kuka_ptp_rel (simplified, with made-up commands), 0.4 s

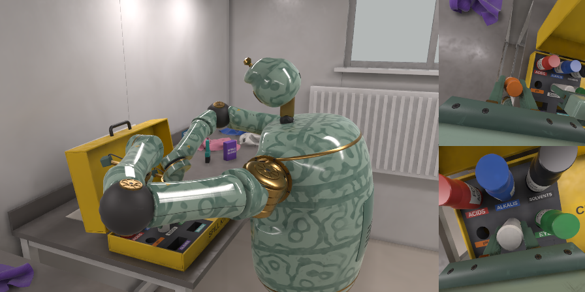R joints 111 -2 -110 95 -120 83 -105, 456 70 78, 26 1 -97, 0 -100 -1, 37. L joints 123 67 -103 134 109 -97 97, 449 269 197, 42 0 -91, 1 -100 0, 29. Torso joints 287. Base. Camera -176 981 667, 41 -86 -30, -90 -43 -1

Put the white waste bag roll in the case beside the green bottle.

R: PTP_REL {A1 -2.05, A2 -0.05, A3 0.12, A4 -0.65, A5 -1.98, A6 0.44, A7 -0.14}
R: GRIP(25.0)
L: PTP_REL {A1 -0.25, A2 -0.05, A3 -0.07, A4 -0.20, A5 -0.25, A6 0.21, A7 -0.20}
L: GRIP(17.6)
